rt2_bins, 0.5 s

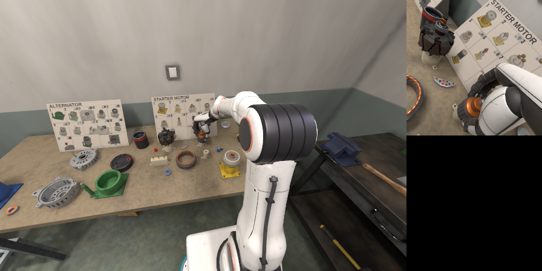R 669 37 84, 0 0 -100, 87 50 0, 44, tips 22 33 176, 34 98 178, 9 98 177, -14 57 87, -30 57 78. Base. Camera 25 142 655, 74 -13 -66, -17 -98 0

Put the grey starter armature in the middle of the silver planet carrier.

0 128 128 133 128 128 128 201 128 128 128 128 128 128 128 128 128 127 129 125 127 129 125 128 128 128
